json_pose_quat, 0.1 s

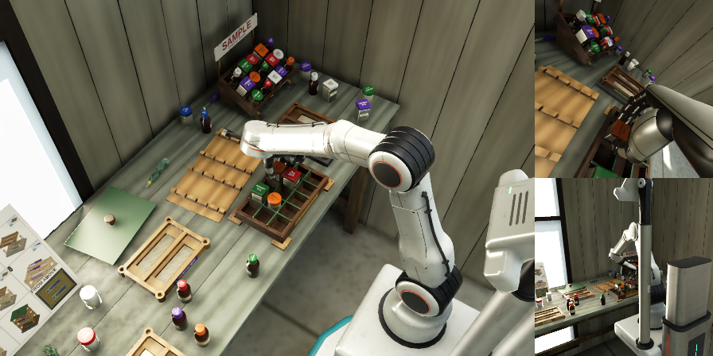R 590 -195 84, 1 0 -100, 1 -100 0, 43, tips 21 35 177, 34 99 178, 9 99 178, -14 61 80, -31 59 73. Base. Camera 60 653 1288, 35 -52 -78, -83 -55 -1
{"arm": {"position": [0.590, -0.195, 0.084], "rotation": [0.001, -1.000, -0.005, -0.005], "gripper": 0.043, "thumb": [0.021, 0.035, 0.177], "index": [0.034, 0.099, 0.178], "middle": [0.009, 0.099, 0.178], "ring": [-0.014, 0.061, 0.080], "little": [-0.031, 0.059, 0.073]}, "base": [0.000, 0.000, 0.000]}

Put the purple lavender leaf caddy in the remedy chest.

{"arm": {"position": [0.590, -0.195, 0.098], "gripper": 0.045, "thumb": [0.021, 0.032, 0.177], "index": [0.034, 0.100, 0.178], "middle": [0.009, 0.101, 0.178], "ring": [-0.014, 0.059, 0.086], "little": [-0.030, 0.056, 0.081]}}
